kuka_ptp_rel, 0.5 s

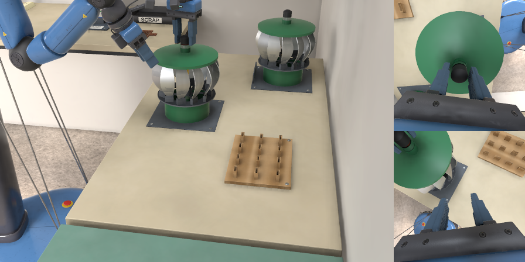R joints 21 9 123 22 -109 146, 512 -297 259, 46 21 -86, 42 -91 0, 46. L joints -33 56 46 0 -102 94, 616 -136 255, 0 0 -100, -88 48 0, 39. Torso joints 803. Base. Camera 604 -1564 750, 3 87 -50, 100 -4 -1

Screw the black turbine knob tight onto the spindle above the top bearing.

L: PTP_REL {A1 -0.01, A2 0.07, A3 -0.14, A4 -0.02, A5 0.03, A6 0.10}
L: GRIP(0.0)
